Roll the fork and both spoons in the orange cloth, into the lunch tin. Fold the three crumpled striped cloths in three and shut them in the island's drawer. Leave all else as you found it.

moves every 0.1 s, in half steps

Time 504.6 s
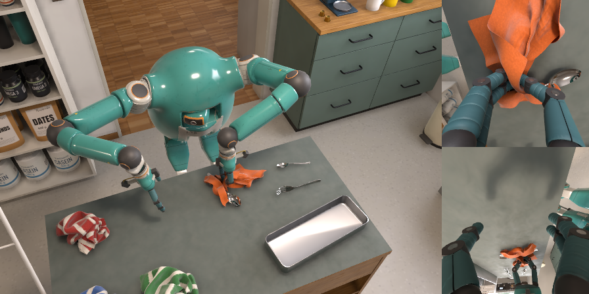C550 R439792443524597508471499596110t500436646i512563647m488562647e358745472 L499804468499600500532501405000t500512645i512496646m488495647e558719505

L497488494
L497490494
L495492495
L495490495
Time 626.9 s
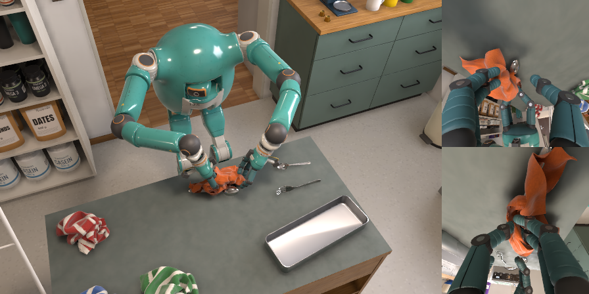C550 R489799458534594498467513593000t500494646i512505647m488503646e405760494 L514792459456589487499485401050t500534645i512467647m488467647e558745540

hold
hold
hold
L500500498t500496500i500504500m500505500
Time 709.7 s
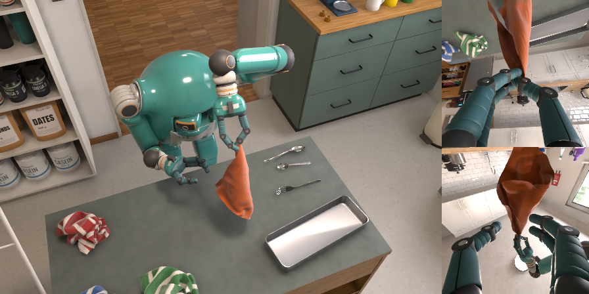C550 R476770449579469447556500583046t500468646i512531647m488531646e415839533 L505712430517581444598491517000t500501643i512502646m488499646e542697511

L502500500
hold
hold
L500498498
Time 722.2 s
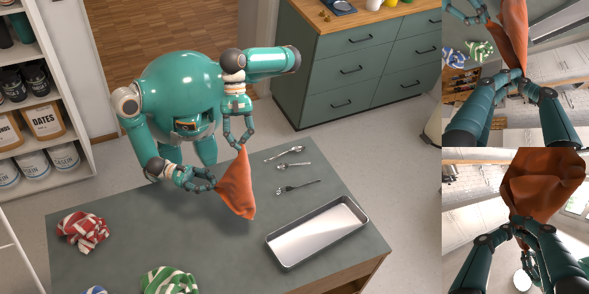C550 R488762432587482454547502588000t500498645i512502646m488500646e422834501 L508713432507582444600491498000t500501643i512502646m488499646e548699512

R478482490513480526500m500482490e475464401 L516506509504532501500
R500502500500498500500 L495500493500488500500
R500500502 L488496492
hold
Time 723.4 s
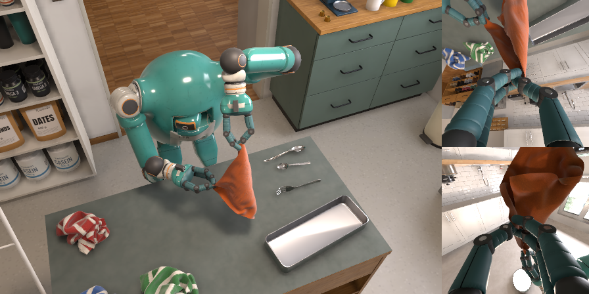C550 R488762432588482455546502589000t500498645i512502646m488500646e421834500 L507712431508582444600490500000t500501643i512502646m488499646e548700512

hold
hold
hold
hold
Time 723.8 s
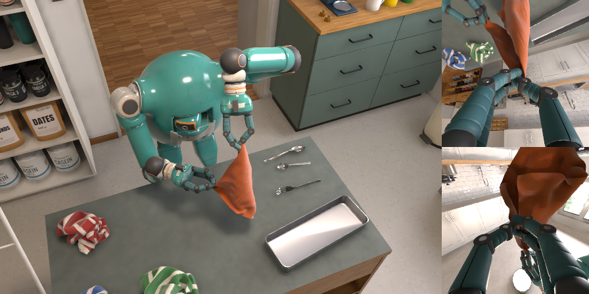C550 R488762432588482455546502589000t500498645i512502646m488500646e421834500 L507712431508582444600490500000t500501643i512502646m488499646e548700512

hold
hold
hold
hold
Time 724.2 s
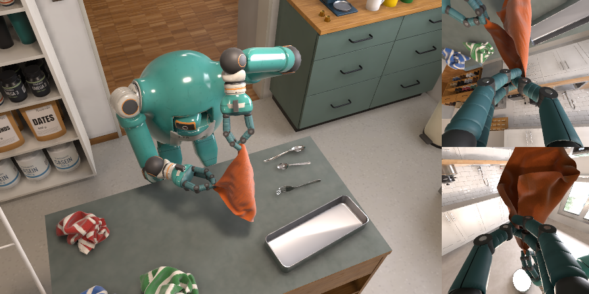C550 R488762432588482455546502589000t500498645i512502646m488500646e421834500 L507712432508582444600490500000t500501643i512502646m488499646e548700512

hold
B494500500
B480500500
B465500500
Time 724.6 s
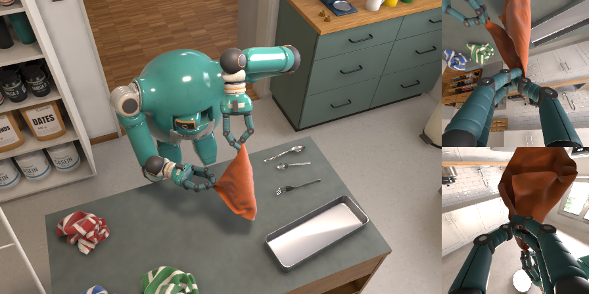C550 R487763436588483455546501589000t500498645i512502646m488500646e420834503 L507714435508583445600491500000t500501643i512502646m488499646e547700515

B459500499
B463500499
B477500500
hold
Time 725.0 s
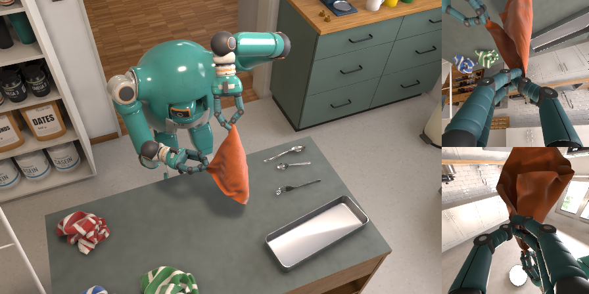C550 R481762451587482455546502589000t500498645i512502646m488500646e415834518 L501712450508582444600490500000t500501643i512502646m488499646e542700529

hold
hold
hold
hold
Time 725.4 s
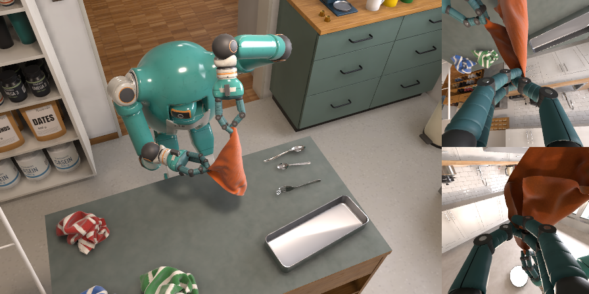C550 R482763449588482455546501589000t500498645i512502646m488500646e415834517 L502712448508582444600491500000t500501643i512502646m488499646e542700529

hold
hold
hold
hold
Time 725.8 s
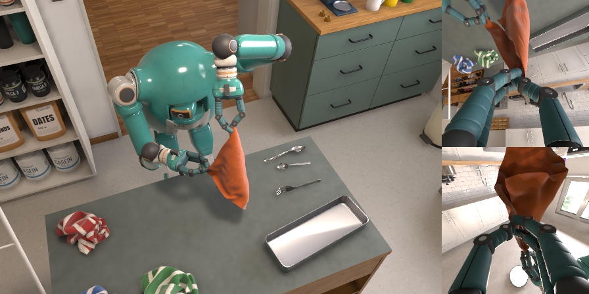C550 R482763449588482455546501589000t500498645i512502646m488500646e415834517 L502713448508582444600491500000t500501643i512502646m488499646e542700529

hold
hold
Re459502479
Re416500457
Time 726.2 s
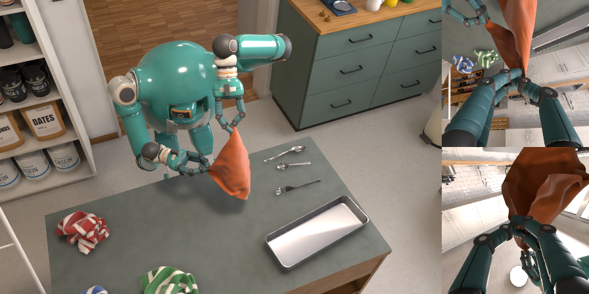C550 R482763449587482455546502589000t500498645i512502646m488500646e412834515 L502713448508582444600491500000t500501643i512502646m488499646e542700529

Re400490448
Re402480448
R500500500e406472447
Re415466449
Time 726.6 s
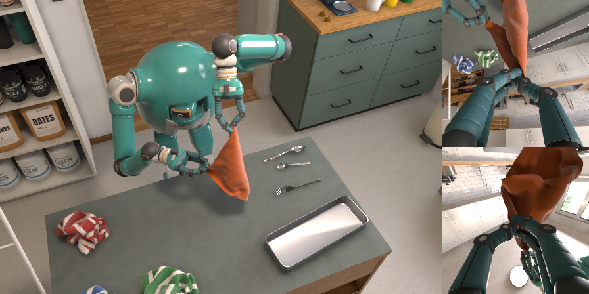C550 R482763449587482455546501589000t500498645i512502646m488500646e387829501 L502713448508582444600491500000t500501643i512502646m488499646e542700529

Re421460452
Re428454455
Re437450457
Re443448460
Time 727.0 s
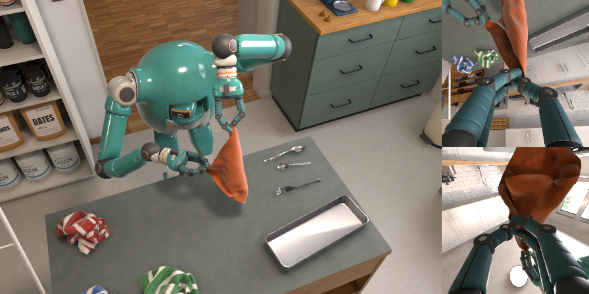C550 R482763449587482455546502589000t500498645i512502646m488500646e376821494 L502713448508582444600491500000t500501643i512502646m488499646e542700529

Re450448463 L500500500
Re457446466
Re461444469
Re466444472
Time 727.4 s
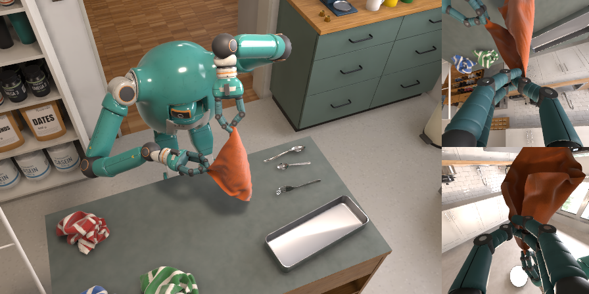C550 R482763449587482455546502589000t500498645i512502646m488500646e366810486 L502712448508582444600491500000t500501643i512502646m488499646e542700529

Re470444471
R500500500e474444472
Re477442474
Re479440478
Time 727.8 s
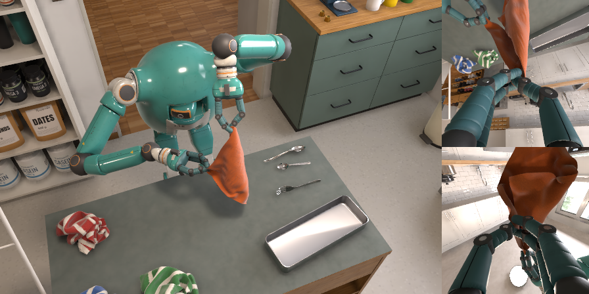C550 R482763449587482455546502589000t500498645i512502646m488500646e360798481 L502712448508582444600491500000t500501643i512502646m488499646e542700529

R500500500e484440479
Re486438478
Re488436480
Re492434481
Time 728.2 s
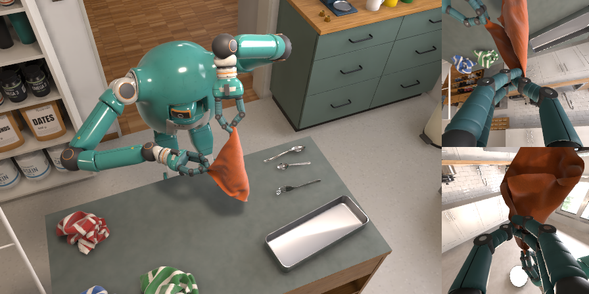C550 R482763449587482455546502589000t500498645i512502646m488500646e356784476 L502712448508582444600490500000t500501643i512502646m488499646e542700529

hold
Re499480494
hold
hold
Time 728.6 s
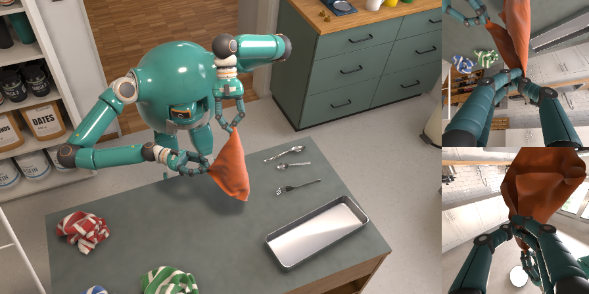C550 R482763449587482455546501589000t500498645i512502646m488500646e356778474 L502713448508583444600491500000t500501643i512502646m488499646e542700529

hold
hold
hold
hold
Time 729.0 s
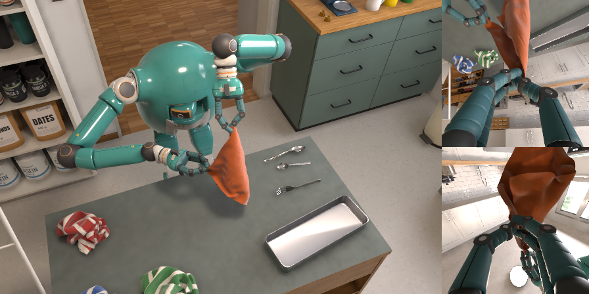C550 R482763449588482455546501589000t500498645i512502646m488500646e356778474 L502712448508582444600491500000t500501643i512502646m488499646e542700529

hold
hold
hold
hold
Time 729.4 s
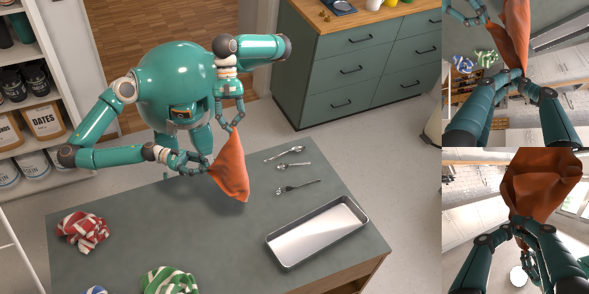C550 R482763449588482455546501589000t500498645i512502646m488500646e356778474 L502712448508582444600491500000t500501643i512502646m488499646e542700529

hold
hold
hold
hold
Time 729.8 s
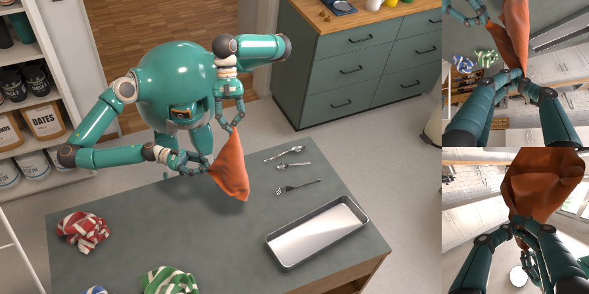C550 R482763449588482455546501589000t500498645i512502646m488500646e356778474 L502712448508582444600491500000t500501643i512502646m488499646e542700529

hold
hold
R493494495504492511500 L507502503500512500500
R484488493508482521500 L513502506502522500500
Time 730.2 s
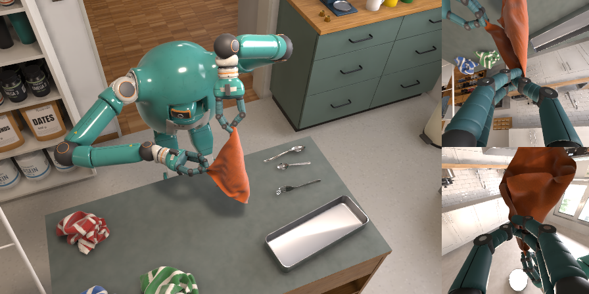C550 R481762449590488458542502591000t500498645i512502646m488500646e354775474 L502713449505583444599490494000t500501643i512502646m488499646e544700529

R482484491509480525500 L518504507502526502500
R482484489511480526500 L514504508502526502500
R482482489511480524500 L514506508502526500500
R484482491508482523500 L513506506502524500500
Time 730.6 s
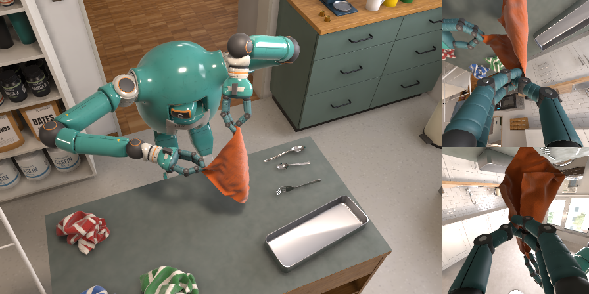C550 R477759447596507472528502596000t500498645i512501646m488500646e348752477 L505714450494583445596491475000t500501643i512502646m488499646e550703531

R488484492508484519500 L511506504502520500500
R488484492505488515500 L509504504502516500500
R491486494505490513500 L509502504502516500500
R491486496505490513500 L509502504502514500500
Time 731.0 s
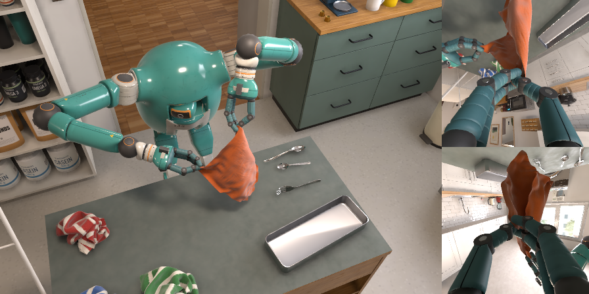C550 R475756446596519481519501598000t500498645i512501646m488500646e348734480 L507715451487584448592491463000t500501643i512502646m488499646e553706532

R491486496501490516500 L509506504502516500500
R490484492498488519500 L509506504502518498500
R488482490498488523500 L511506506501520496500
R486476491497488525500 L514508508501522496500
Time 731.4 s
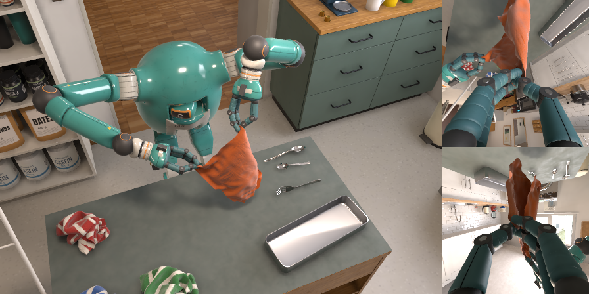C550 R472752444594533489510504599000t500498645i512501645m488500646e352719484 L509716453482585451586490450000t500501643i512502645m488499646e555708532

R486472489495486527500e528442517 L516512507501526496500
R486470489496484531500e528456509 L518514509501528494500
R488468488496484531500e531464504 L518514507501528494500
R490464490496484529500e535468499 L514512508501528496500
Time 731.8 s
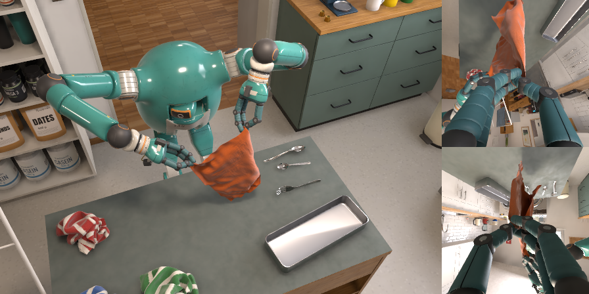C550 R469746442585552498497508600000t500498645i512501645m488500646e358708487 L513719455476586456573487433000t500501643i512502645m488498646e559711533

R492466489496484529500i500482490e538474495 L511514506503528495500
R495466493494484530500e540476494 L511512506501528496500
R495468495492486530500e540478494 L509516504501526496500
R497466494489488529500e540478496 L509514504499524496500
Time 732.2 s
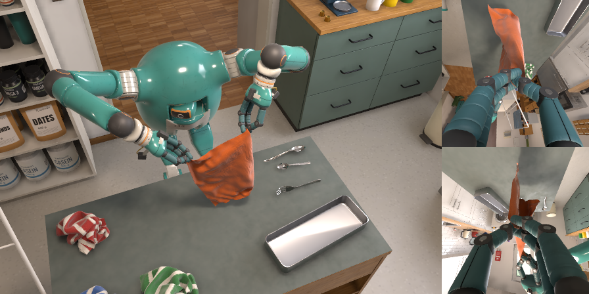C550 R467739440571570503484512598000t500498645i512500645m488500646e366703486 L515722456470588462558485420000t500501643i512502645m488498646e561714532

R497464494487488529500e542480496 L507514505499524496500
R497466494487488529500e546482493 L509516504499524496500
R499464496487488529500e550482494 L507514503499524496500
R501464496487488529500e554484494 L505518503501526496500
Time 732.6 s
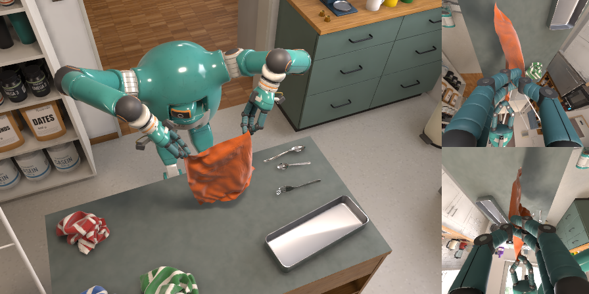C550 R466730439552585501471517594000t500498645i512500645m488500646e379698484 L517726457466589469539483410000t500501644i512502646m488499646e562717531

R502466498489488527500e554486494 L503518504501524496500
R500478498493492518500e536490497 L502508502499514496500
Re516496499 L502504500500506498500
R500500500
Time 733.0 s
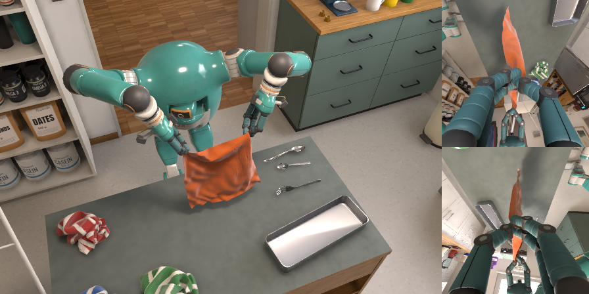C550 R466727439545589500467517593000t500498645i512500645m488500646e384697484 L517727457465589471533483407000t500501644i512502646m488499646e562718530

hold
hold
hold
hold
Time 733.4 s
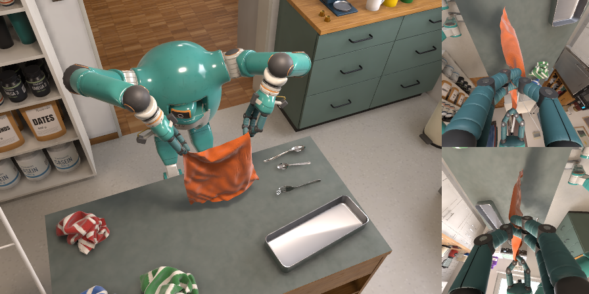C550 R466727439545589500467517593000t500498645i512500645m488500646e384697484 L517727457465589471533483407000t500501644i512502646m488499646e562718530

hold
hold
hold
hold
